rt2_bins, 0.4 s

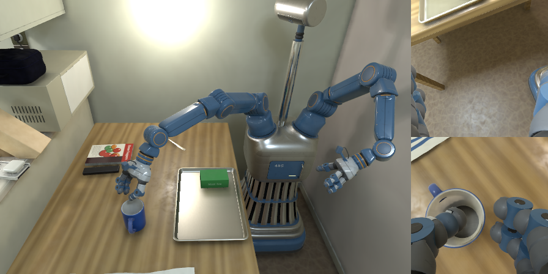R 562 -721 140, 50 -44 -74, -66 -75 0, 24, tips 0 -24 116, 15 23 117, -15 22 117. L 494 19 139, -2 -81 -58, -96 18 -22, 115, tips 0 72 116, 15 -71 117, -15 -71 117. Camera 1251 -489 833, -83 4 -56, 4 100 2

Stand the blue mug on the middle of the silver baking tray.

0 130 122 96 128 128 126 212 128 131 128 128 125 128 128 125 128 128 128 128 128 128 128 0 128 128 128 128 128 128 128 128 128
